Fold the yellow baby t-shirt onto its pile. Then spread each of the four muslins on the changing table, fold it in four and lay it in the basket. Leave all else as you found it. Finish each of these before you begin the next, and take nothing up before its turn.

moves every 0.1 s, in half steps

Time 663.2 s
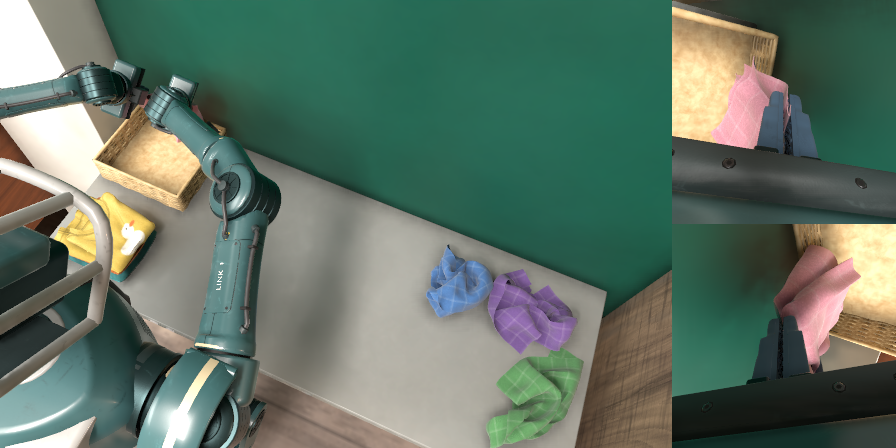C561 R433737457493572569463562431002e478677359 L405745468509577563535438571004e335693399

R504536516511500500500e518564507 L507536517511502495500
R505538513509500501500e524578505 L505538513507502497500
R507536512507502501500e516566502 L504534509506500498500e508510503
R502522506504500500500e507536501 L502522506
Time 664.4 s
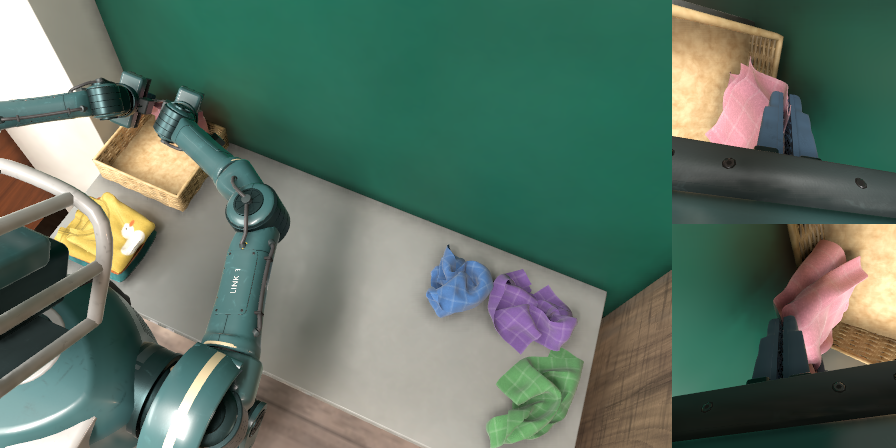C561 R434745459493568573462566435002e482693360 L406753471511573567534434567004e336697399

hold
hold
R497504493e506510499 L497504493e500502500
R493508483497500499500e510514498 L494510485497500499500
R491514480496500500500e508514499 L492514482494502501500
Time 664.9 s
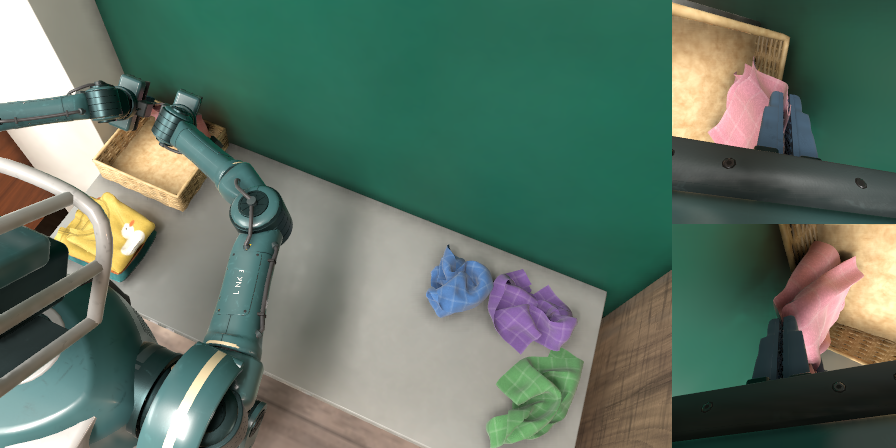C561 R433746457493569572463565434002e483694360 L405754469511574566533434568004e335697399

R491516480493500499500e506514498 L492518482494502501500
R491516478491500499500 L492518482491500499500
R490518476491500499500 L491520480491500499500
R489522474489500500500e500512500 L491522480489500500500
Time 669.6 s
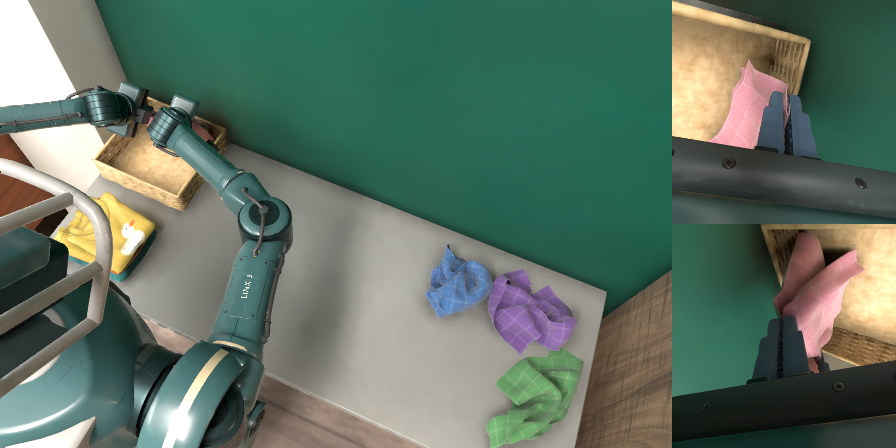C561 R431747453493573568463561430002e485701359 L404759466511578561534439571004e333699398

R480514454478500499500 L485520465478500500500
R480520454477500497500 L485526469478502500500
R481526456474500496500 L487528469477502501500
R481532456473498498500 L488530472475502502500
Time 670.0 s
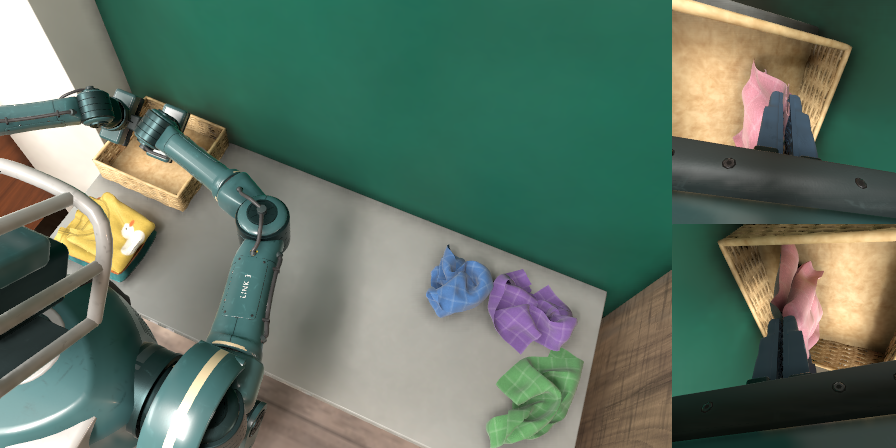C561 R427751443494584554464549421002e483701360 L401764458511587548535451580004e331699397

R482538458475498502500 L489532474474500505500
R485544461477500501500 L491534478476500504500e514500507
R488546466477500501500 L492532482478500505500
R488546472479500502500 L495528487482500503500
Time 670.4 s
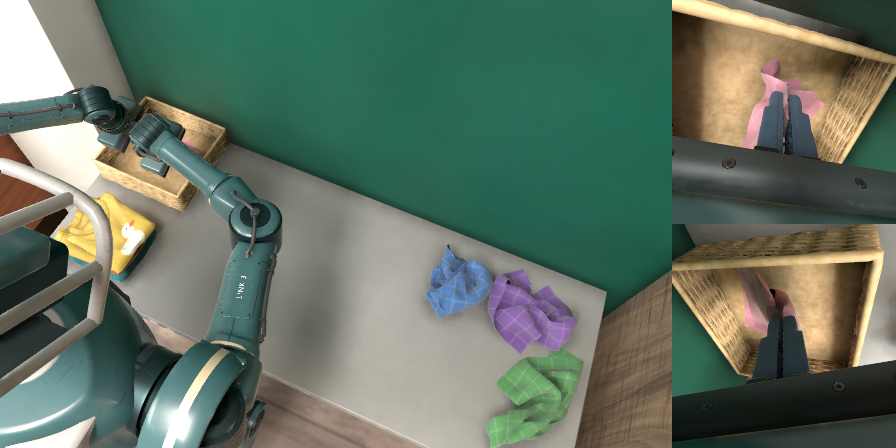C561 R424760434493592538464533413002e480704360 L399771453509595531536468587004e333699398

R491544478483500501500 L495526489486500502500
R495540483487498499500 L496522491488500503500
R496538484489498500500 L495520493491500504500
R498536490492500501500 L496518495493500503500
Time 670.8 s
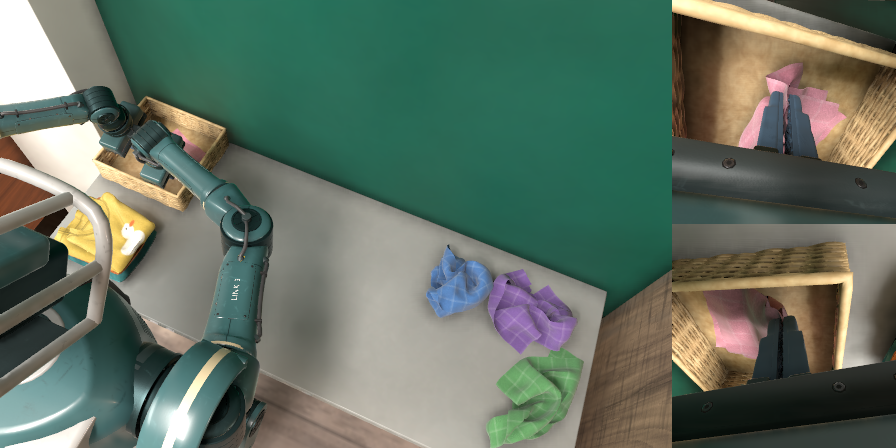C561 R422769430492596528465524409002e476709359 L398776451507597522537477590004e335701399

R499534492492500501500 L497516497493500503500
R499530494492500501500 L497514499493500503500
R500526496494500502500 L498512501494500502500
R501516497
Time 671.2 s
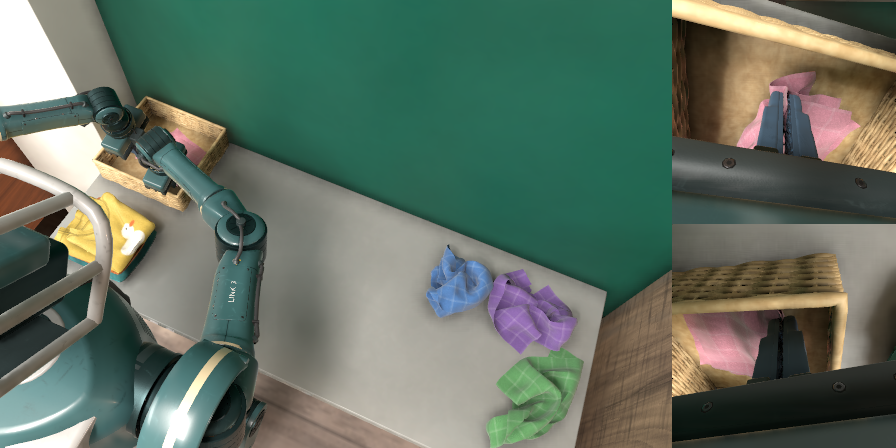C561 R421776429490597523464518408002e473712359 L398779450505598517538482591004e337702399

R502506499
hold
hold
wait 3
R502502499499500498510 L496500502500500500505
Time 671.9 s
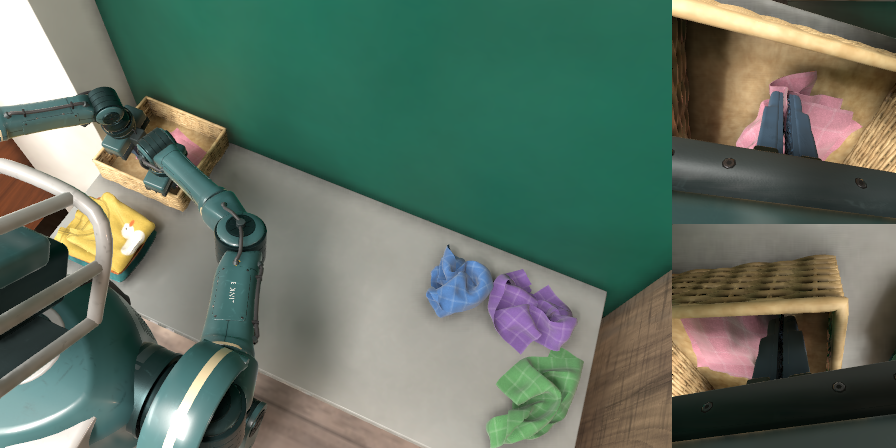C561 R421777429490597523464518408002e473712358 L398779450505598516538483591004e337702400

L496500500500500500510
L497500497
L499498494
L496496491
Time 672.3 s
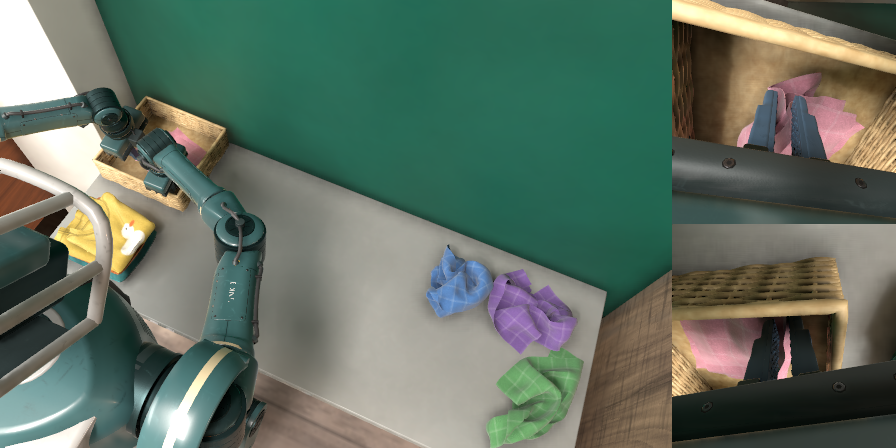C561 R421777429491597523464518408012e473712358 L397779449505598517538483591014e337702399

R500496500 L494494485
R500492500 L491490480
R499488498 L490486476
R499486498 L490484476
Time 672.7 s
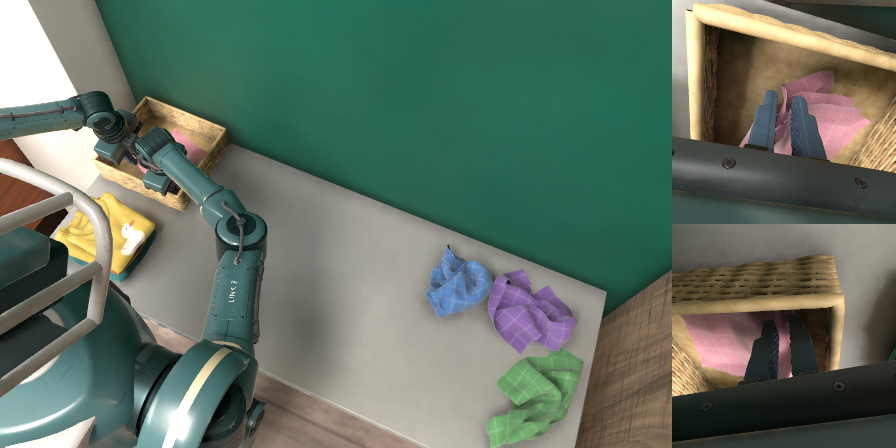C561 R421775429491597523464518408012e473712359 L395777445505598517538483591014e333701398

R500484500500500500503 L491482480500500500505
R500474500 L493474483
R500464500498500501504 L495464487500500500506
R500454500 L496452491
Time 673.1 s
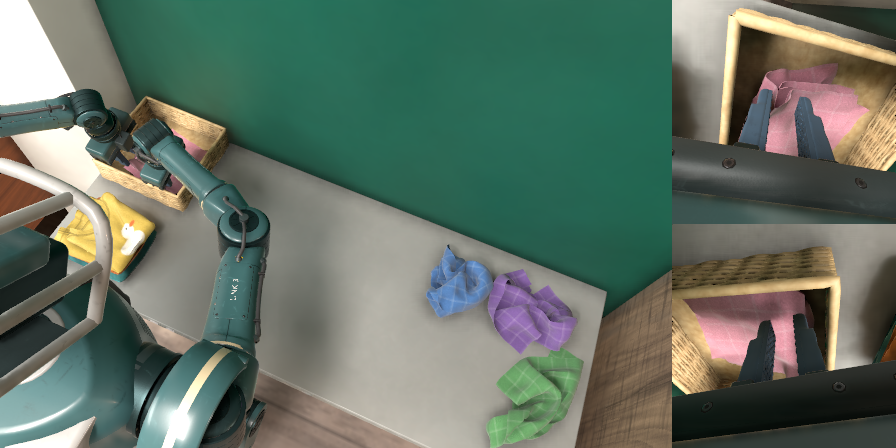C561 R421769429490597522464518408019e475709359 L394770441505598517538482591023e329699396

R500446500500500500503 L497446493e487474495
R500446500 L497446493
R502452499 L496450491498500501503
R502462499500498500500 L496456491
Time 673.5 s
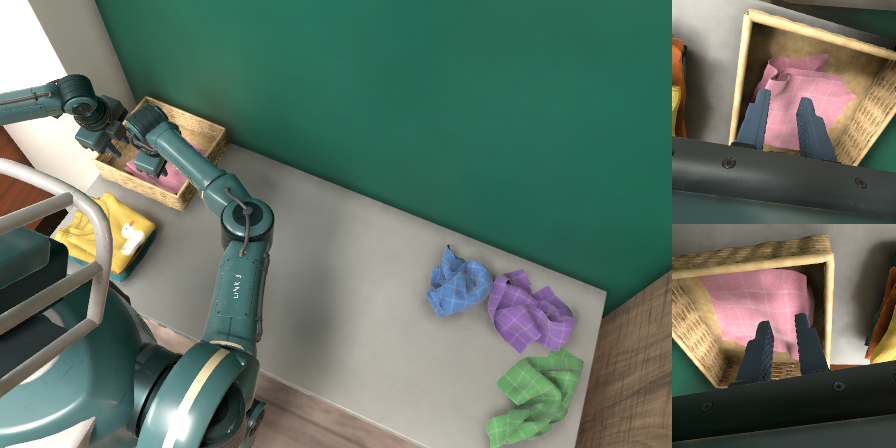C561 R421758428490597523464518408022e477703360 L393759440505598516538483591026e326694395

R506466498499496498503 L497460493
R508468492499494498500 L496464491
R511470489499492498500 L496464491
R515472485498488496500 L496466491499500503500
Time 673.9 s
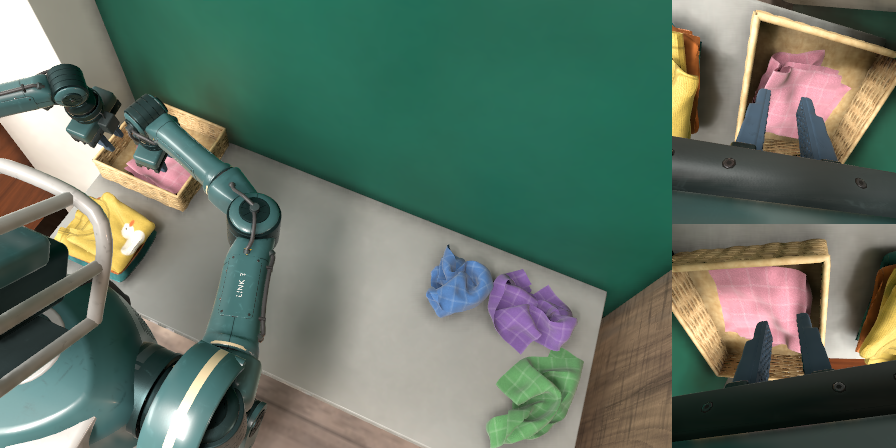C561 R423751427491597522470518406025e480700360 L392750438505599516538483591026e324692393

R521472482498486494503 L496466491499500503503
R524474479498484494500 L495468489
R527476476498480494500 L495468489496500502500
R530476472498478494500 L496470491
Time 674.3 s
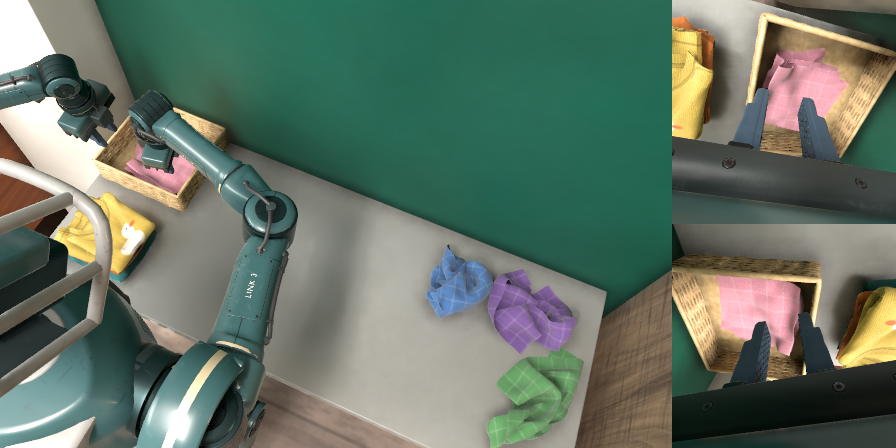C561 R429745422492598519484518403028e486697360 L391743436504599515538485591029e323689393

R533478471498476494500 L496472491496500502500
R536482467497474493500 L495474489497500503500
R537482465497472493500 L495474489497500503500
R538484462495470493500 L495478489496500502500e502484499
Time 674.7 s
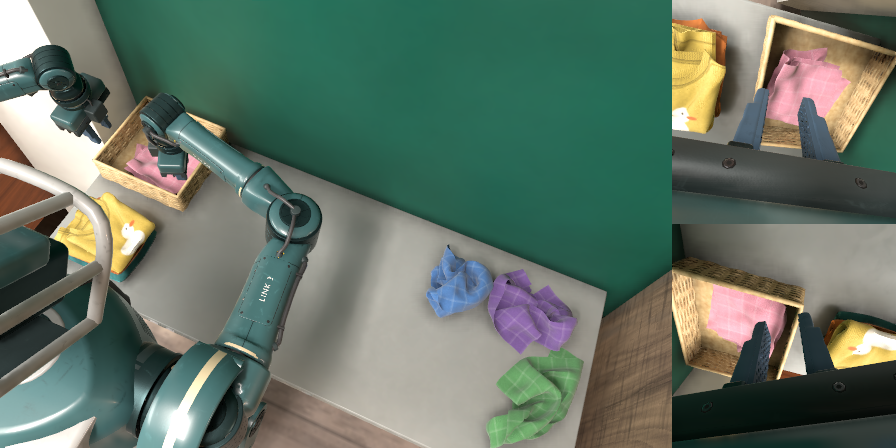C561 R437741414493598516505517402028e496694357 L390738433502599513538488592029e323688393

R542488460495468493503e546486485 L494480492494498502500
R546492459495466493500 L493482490
R544494460495466493500 L496484491497500503500
R528498473496478495500 L498492494
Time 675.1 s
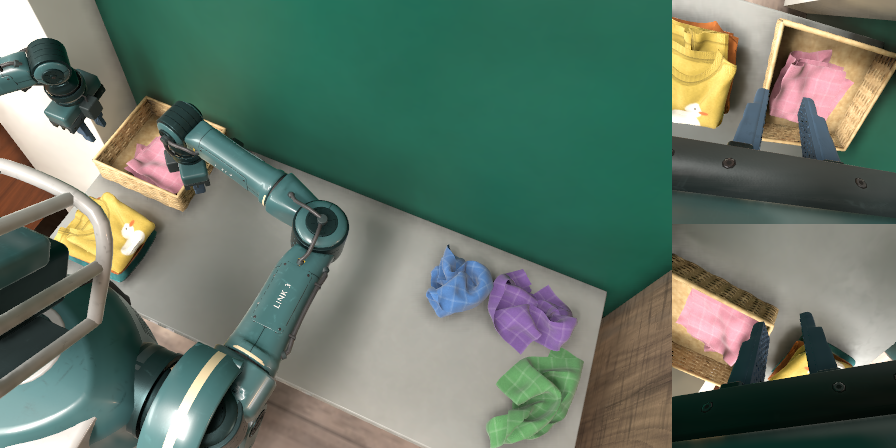C561 R446739406495599512529513405031e506692353 L389734431500600510538491592029e323685392

hold
L500500500
hold
hold
L500500500
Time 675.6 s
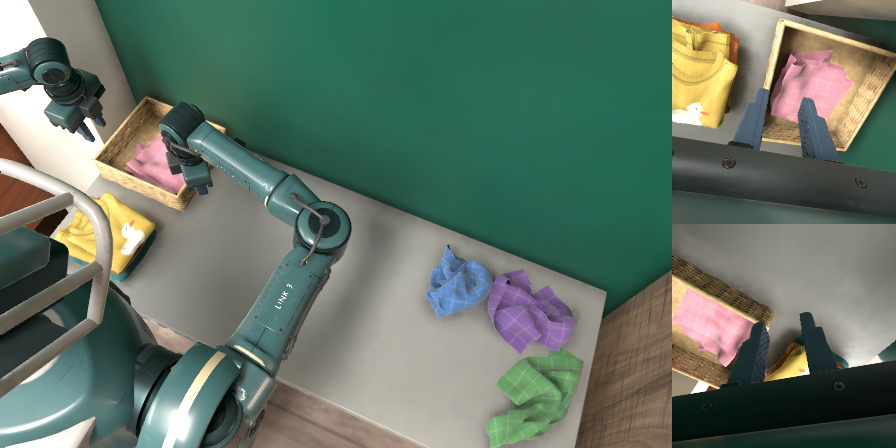C561 R446739405495599511530512406031e507692352 L389734431500600510538491592029e323685392

hold
hold
L501506508497488499494
L502510514497478499488
L503514518499474498500
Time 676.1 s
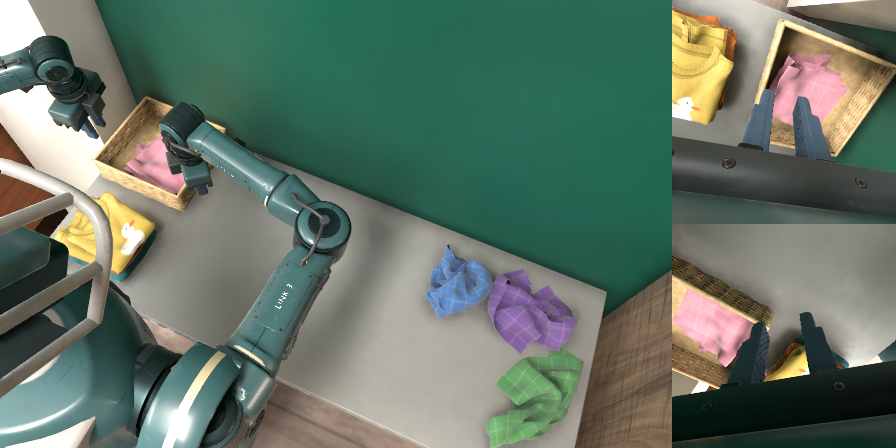C561 R446739405495599511530512405031e507692352 L390735433500600509528492596017e324685393

L503516518499472498492
L503516516499470498500
L503518516499470498497
L503520516498472496500
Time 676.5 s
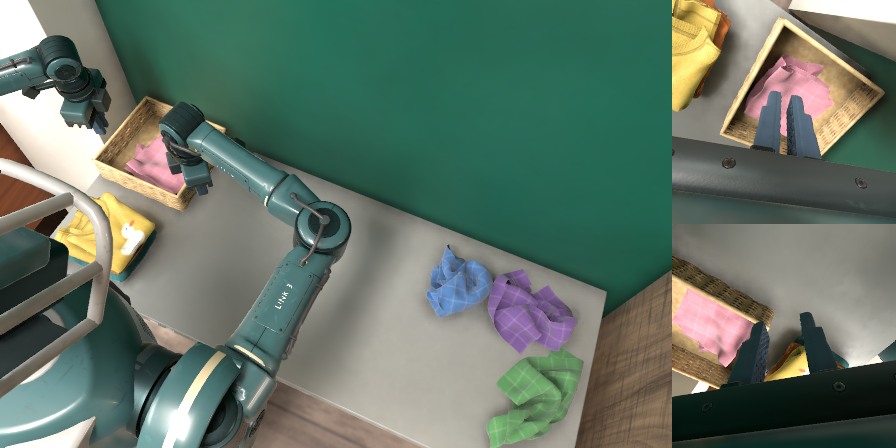C561 R446739405495599511530512405031e507692352 L390739437499600508506492600008e326687395

L503520516498472496500
L503520516499470498500
L503522516499470498492
L503524516499470498500
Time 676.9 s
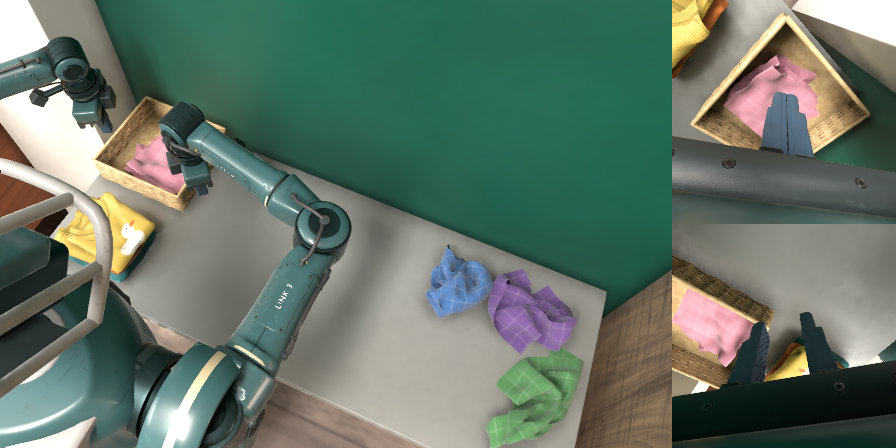C561 R446739405495599511530512405031e507692352 L391744441499600507483493598000e328688396

L503522516499470498500
L503524516499470498500
L504526516499468498500e514502507
L503526516499468498500
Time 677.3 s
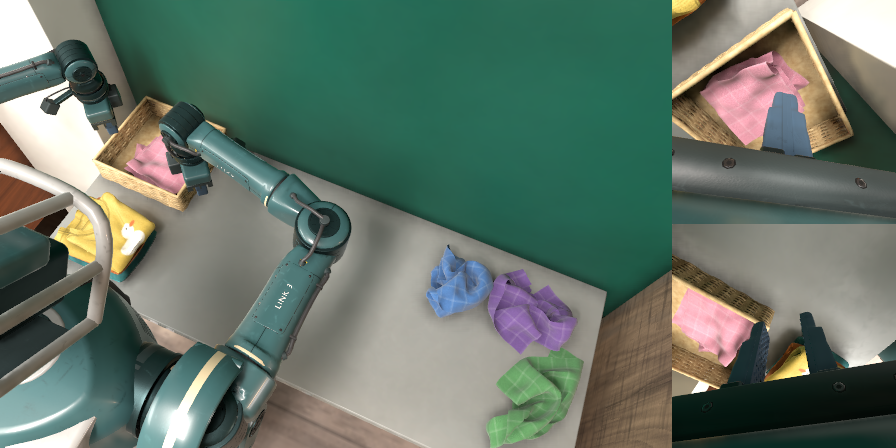C561 R446739405495599511530512405031e507692352 L391749444499600506460494592000e331690397

L503526516499468498500
L502530514499468498500
L504532514501468497500
L502532514502466499500
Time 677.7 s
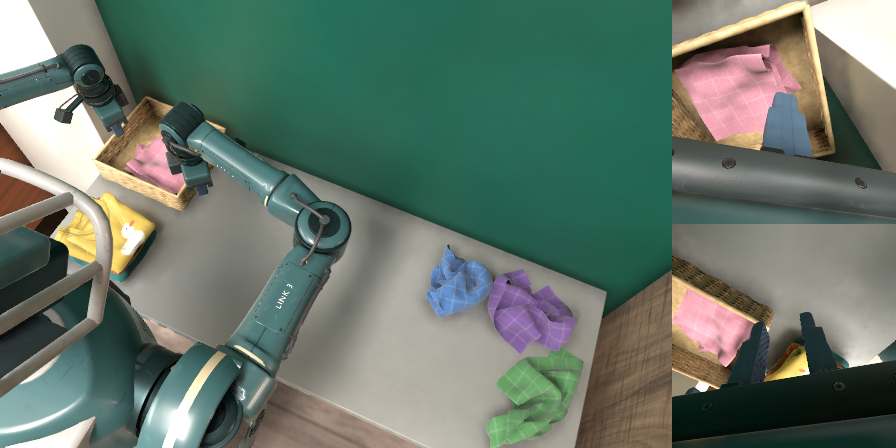C561 R446739405495599511530512405031e507692352 L392756447499600505439495579000e334692399

L502534514500466500500
L504536516499466498500
L504538516499466498500
L502538514501466497500
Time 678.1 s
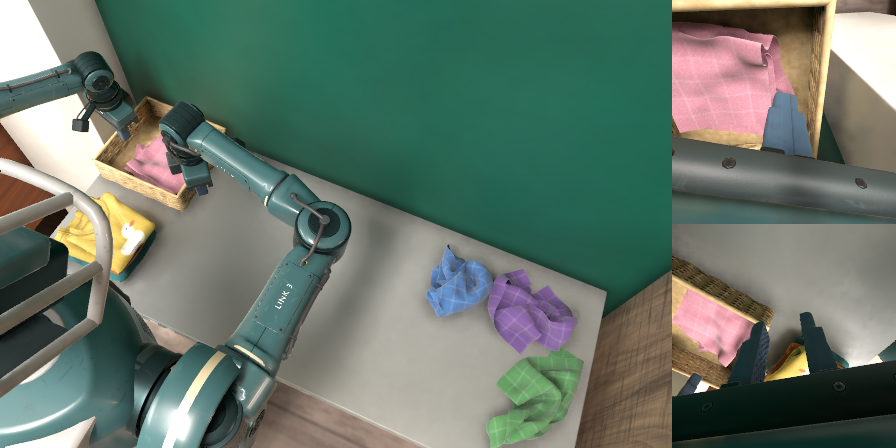C561 R446739405495599511530512405031e507692352 L393764451498600505421496561000e337696400

L502540514501464497500
L502542514499464498500
L504540514499466498500e517512504
L501524508502480499500
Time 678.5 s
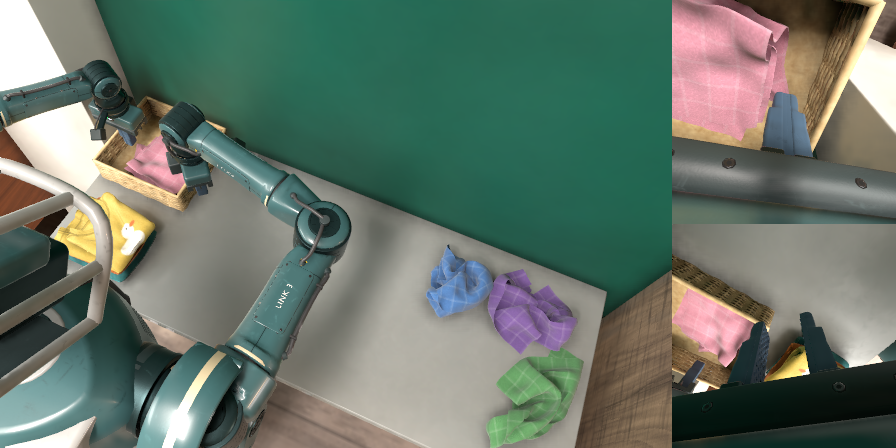C561 R446739406495599511530512405031e507692352 L393772454498600504408497539000e341700401

L501508502
L500500500500500500500
L500500500
L500502500
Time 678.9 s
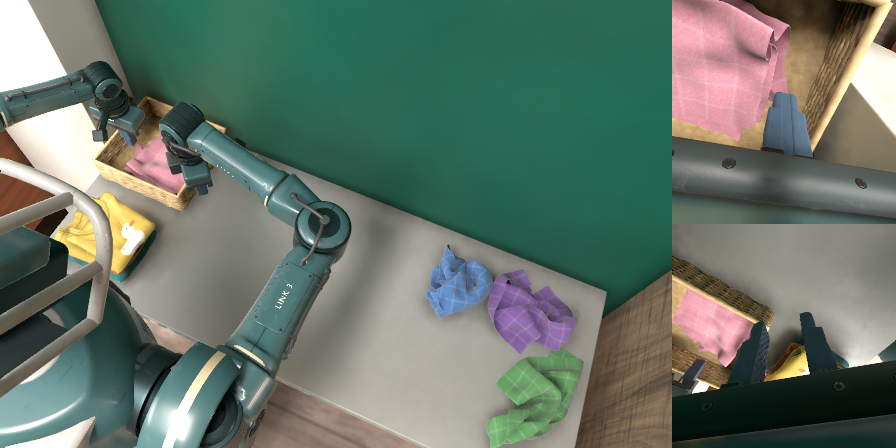C561 R446739405495599511530512405031e507692352 L393773454498600505408496538000e341700401

L503514501
L504526505499500498500
L502532506
L502532506
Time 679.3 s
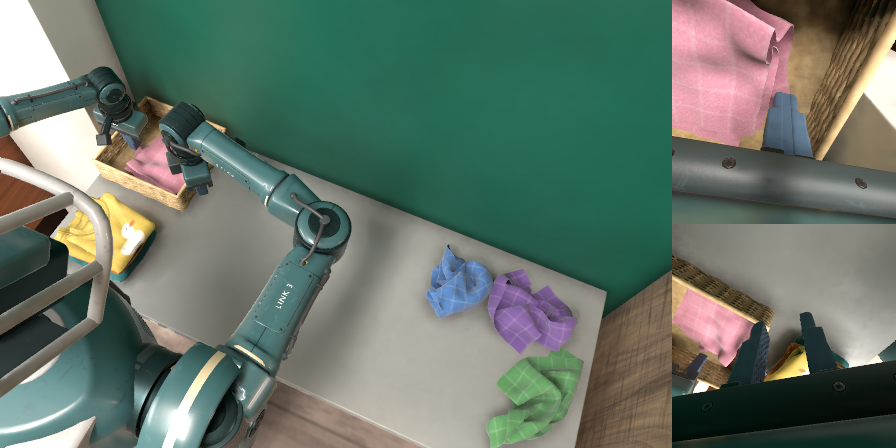C561 R446739405495599511530512405031e507692352 L393778454499600504407497538000e343702401

L504532505499500498500
L504528505
L500518504
L501506502
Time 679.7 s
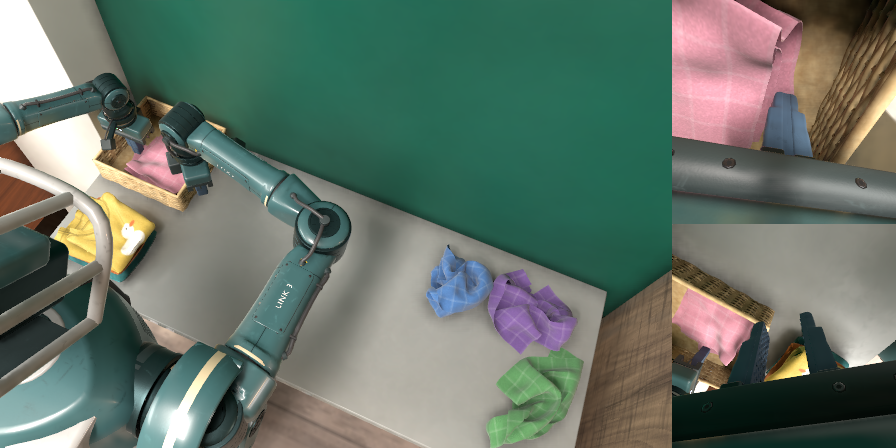C561 R446739405495599511530512405031e507692352 L394783455500600504407498538000e345705402

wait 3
L500504500
L500506500
L500506500
hold
hold
L502506506
L505506511502500499500
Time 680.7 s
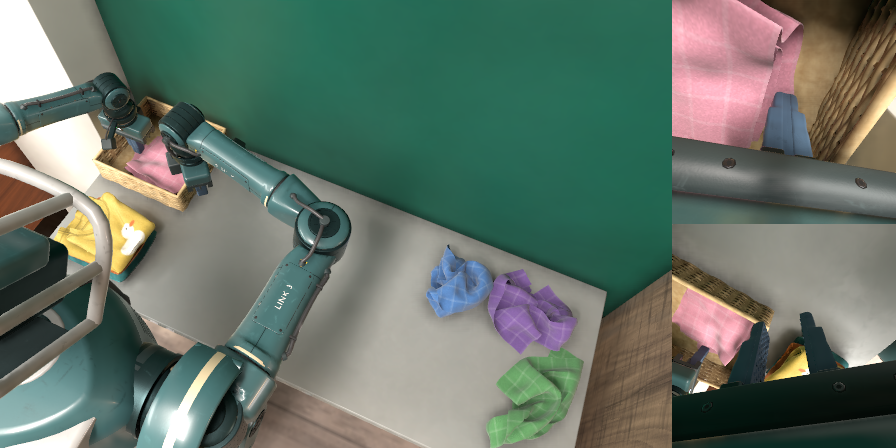C561 R446739405495599511530512405031e507692352 L394783456500600504407498538000e346706402

L506506515
L506506515
L505506513
L505504513502500499500
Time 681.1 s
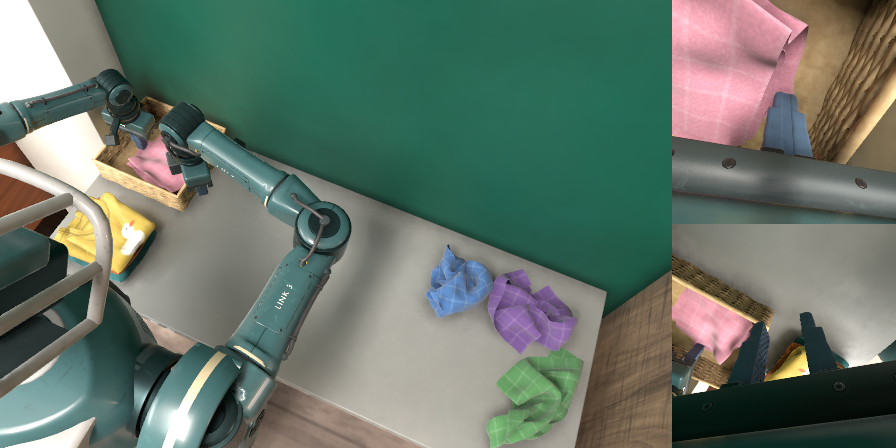C561 R446739405495599511530512405031e507692352 L396783459500600505408498538000e349706402

L506504515
L505504513
L503504507
hold
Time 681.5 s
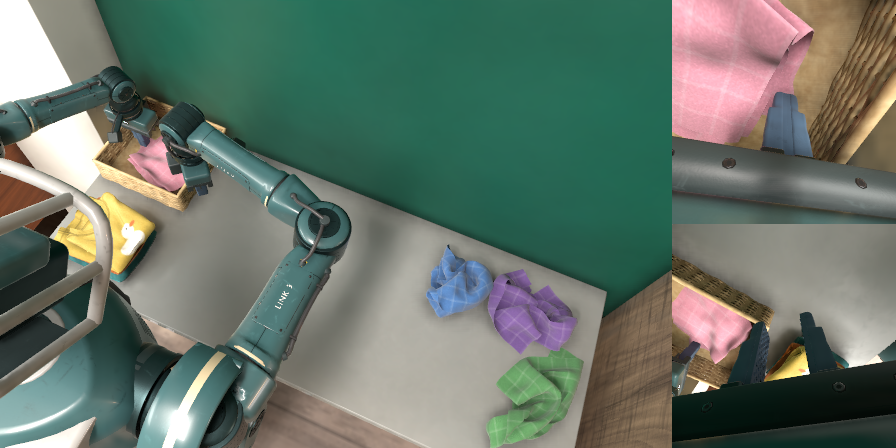C561 R446739405495599511530512405031e507692352 L397783461500600505407498538000e351707403

hold
L500486500501504502510
L499468498501508502500
L499462498503512501500e488474503
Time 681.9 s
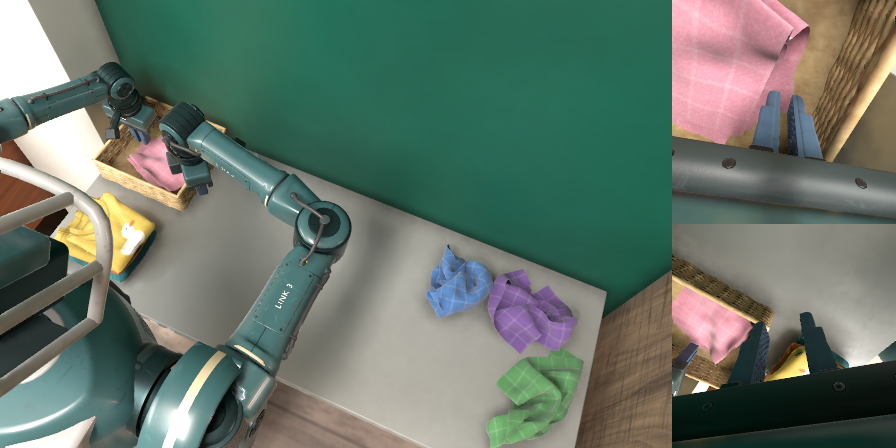C561 R446739405495599511530512405031e507692352 L396779461500600506409497542010e350705403

L497470499502512504504
L499484498500514504500
L499496498500514504503
L499500498502516504500
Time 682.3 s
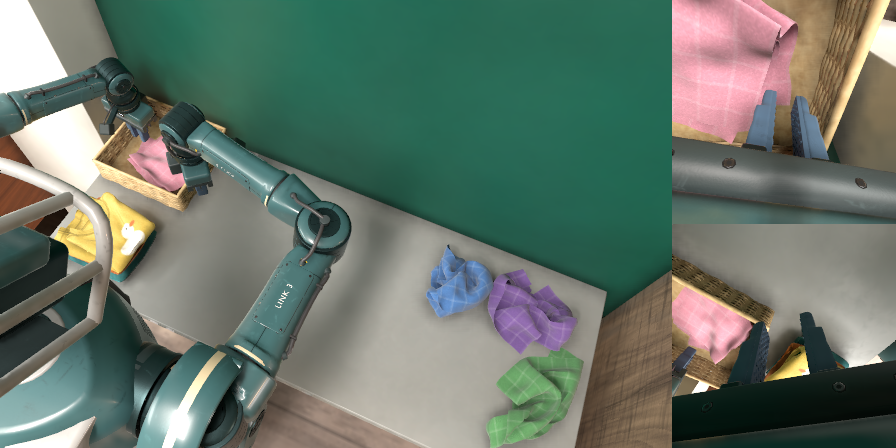C561 R446739405495599511530512405031e507692352 L396776461497600506414495551016e350702403

L499500498501516502500
L499500498501516502500
L499502498502518504505
L497502499500520504500
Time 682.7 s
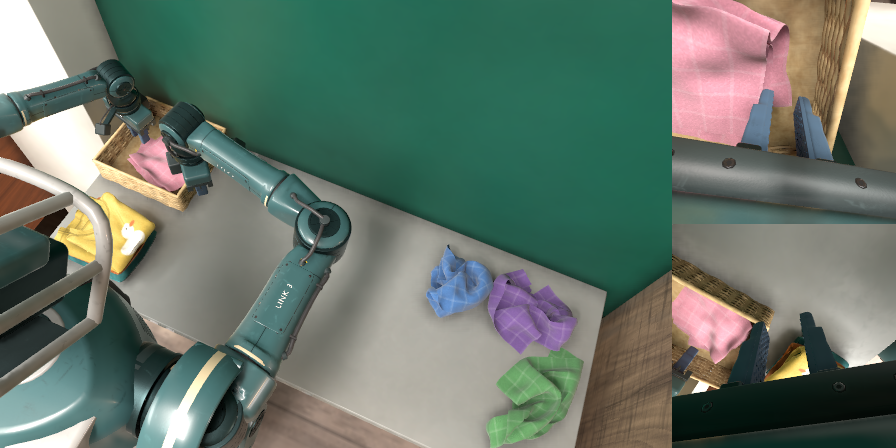C561 R446739405495599511530512405031e507692352 L396776460496600508422492562021e349702403

L498500501500520504503
L500500500500520504500
L499500498500520504500
L499500498500522504500
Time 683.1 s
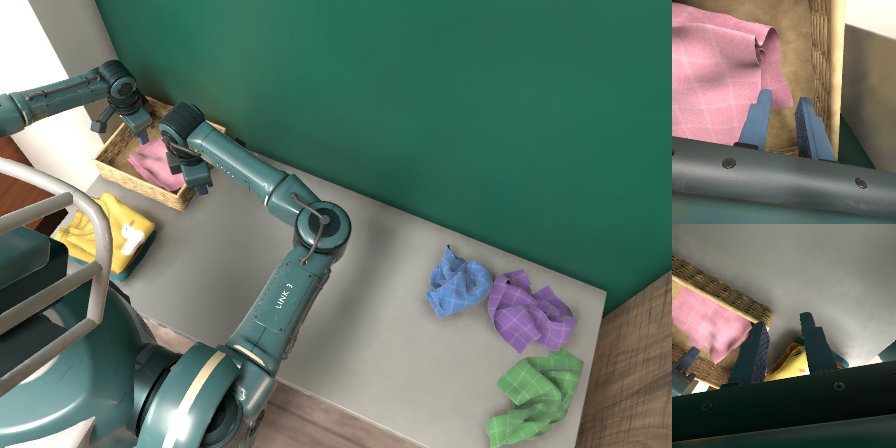C561 R446739405495599511530512405031e507692352 L396776460494600508433490573024e350702403

L499500498500522504504
L499500498500524504500
L499500498500524504500
L500500500500524504500
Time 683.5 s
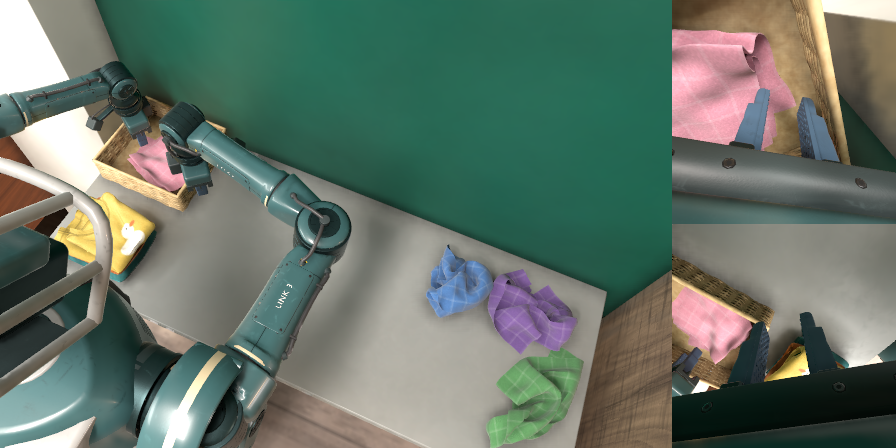C561 R446739405495599511530512405031e507692352 L396776460492599509447489584028e350702403

L500500500500526504504
L499500498500528504500
L497498499498528505500e500492500
L498498501498528505500
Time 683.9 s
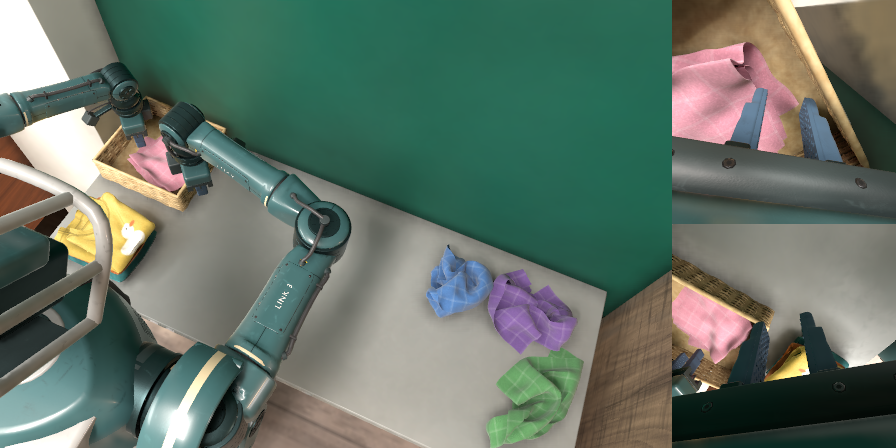C561 R446739405495599511530512405031e507692352 L395776460491599509467488594032e350701403

L500500500498528505500
L499502498498530505500
L499500498498532505503
L500500500499532507500
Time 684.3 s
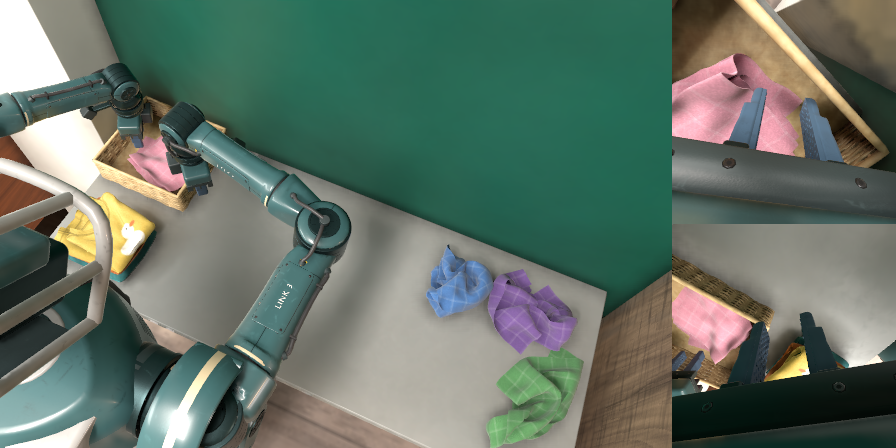C561 R446739405495599511530512405031e507692352 L395776459489599510490489599035e350701404

L500500500499532507500
L500500500498532505500
L498500501496534506500
L498500501497536508500e505492502
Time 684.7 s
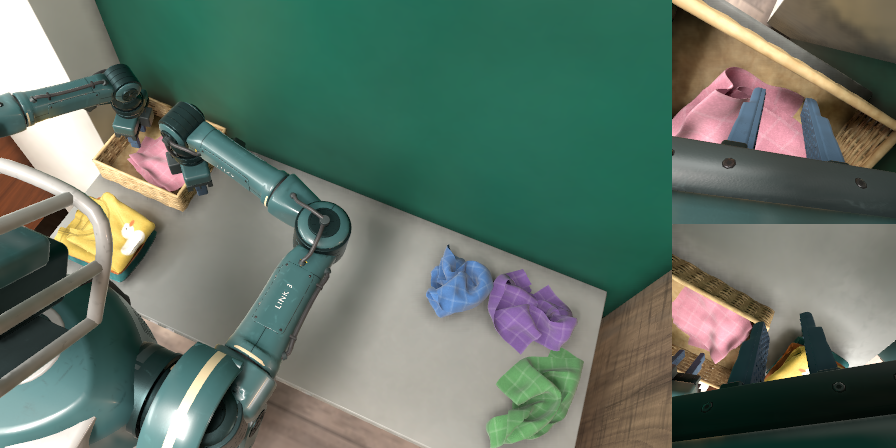C561 R446739405495599511530512405031e507692352 L395776460487599511516491598035e351701404

L500500500497534508500
L500500500497522503500
hold
hold
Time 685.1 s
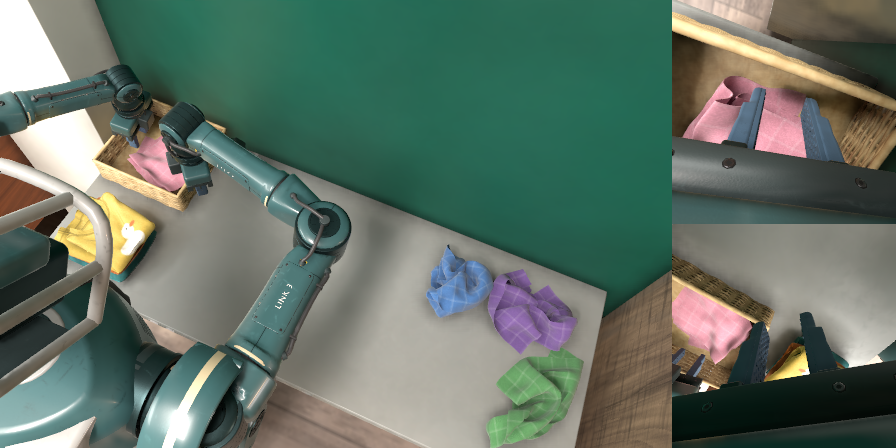C561 R446739405495599511530512405031e507692352 L395776460486598511529493596035e351700404

hold
L500510500500504500500
L498520501498508501500
L496524502497508503500
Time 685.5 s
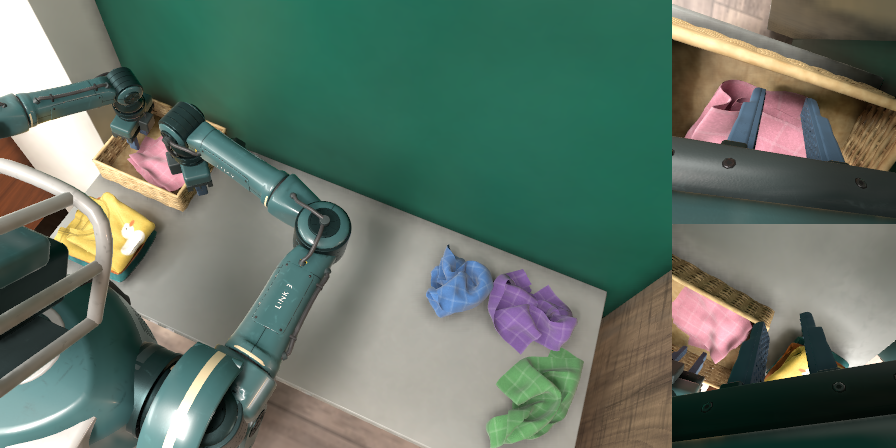C561 R446739405495599511530512405031e507692352 L395778460486598511532494594035e352701404

L496522502497508503500
L498522501498508501500
L499522503498508501500
hold
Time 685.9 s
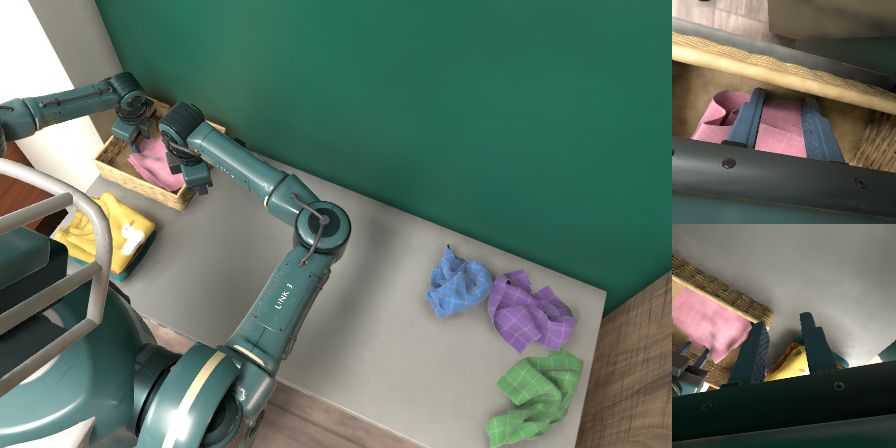C561 R446739405495599511530512405031e507692352 L394782460485598510538497593035e354703404

L500506500500502500500
hold
hold
L497506499500500500492
L497506499500500500490
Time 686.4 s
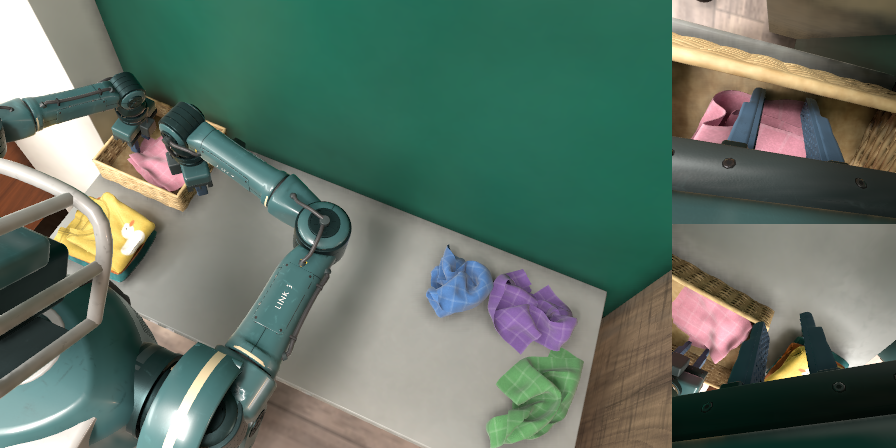C561 R446739405495599511530512405031e507692352 L394782460485598510538497592031e354704404

L497506499500500500490
L497506499500498500490
L498506496
L499504498502500499500
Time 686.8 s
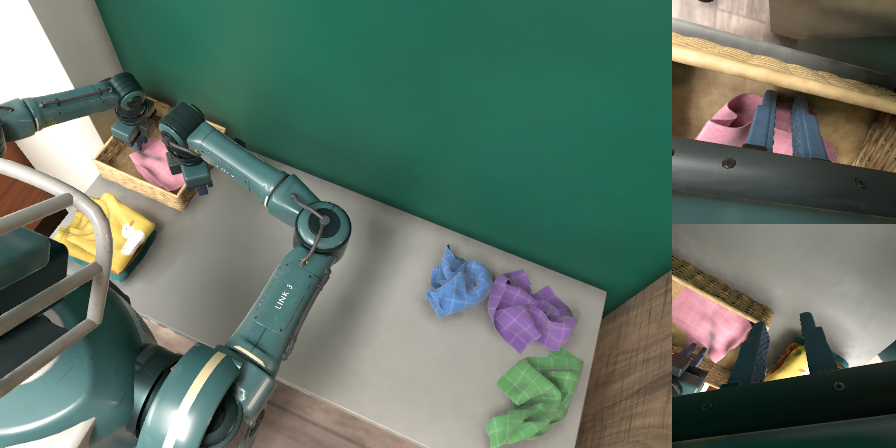C561 R446739405495599511530512405031e507692352 L394783460485598509538497592015e353704404

hold
hold
hold
L497506499500500500495
hold
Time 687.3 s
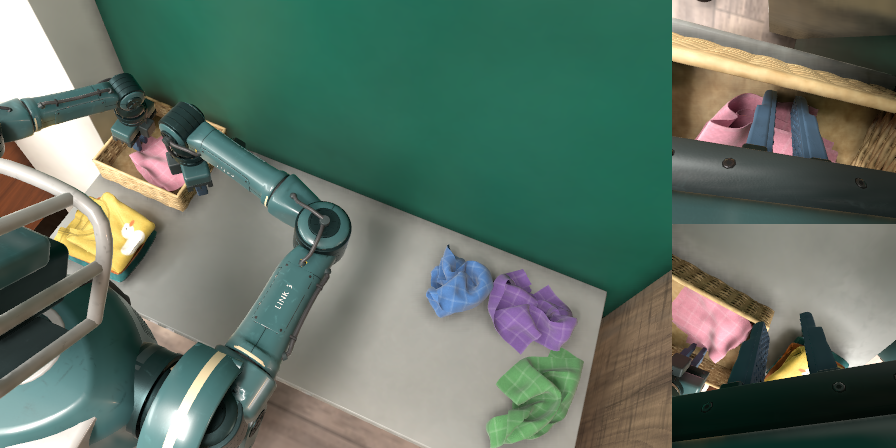C561 R446739405495599511530512405031e507692352 L394783459486598510538496592013e353704404

L498504496
L499504498
hold
hold
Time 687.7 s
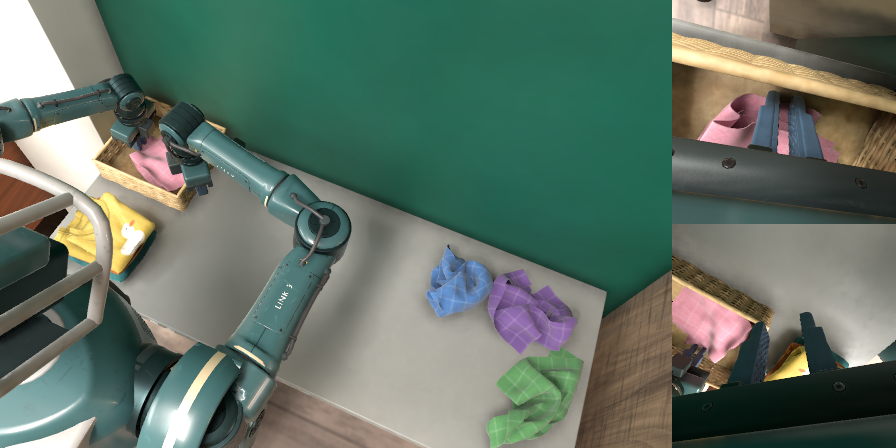C561 R446739405495599511530512405031e507692352 L394783459486598510538496592010e352703404

L497504499500500500497
hold
L499504498
L499504498
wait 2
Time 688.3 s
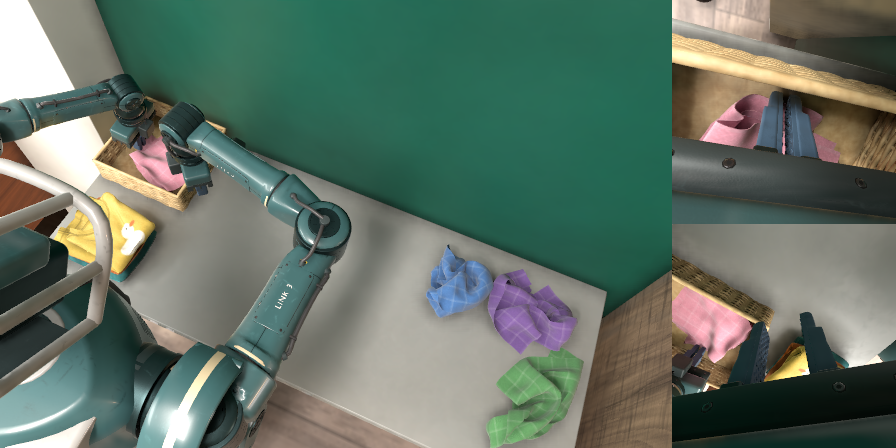C561 R446739405495599511530512405031e507692352 L394783459486598510539496592005e352703404

L499504498500498500495
hold
hold
hold
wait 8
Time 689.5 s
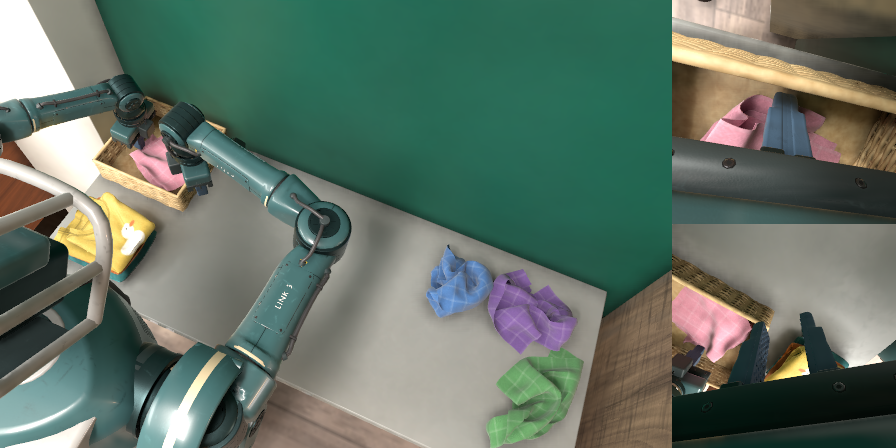C561 R446739405495599511530512405031e507692352 L394783459486598510538496592000e352703404

L500486500
L503472501500500500510
L506466504500500500508
L508470503500500500519
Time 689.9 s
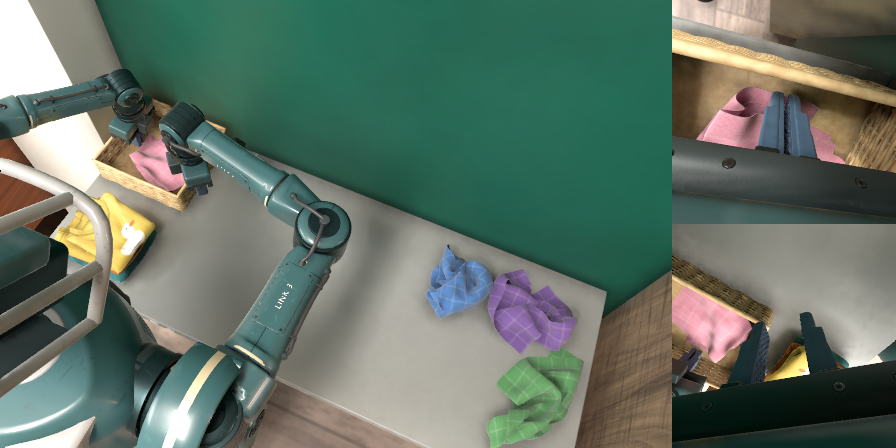C561 R446739405495599511530512405031e507692352 L394778459485598510538496592006e352701404

L509474505499500498500
L507480506498500496532
L506484508498500496500
L508488508498500496500
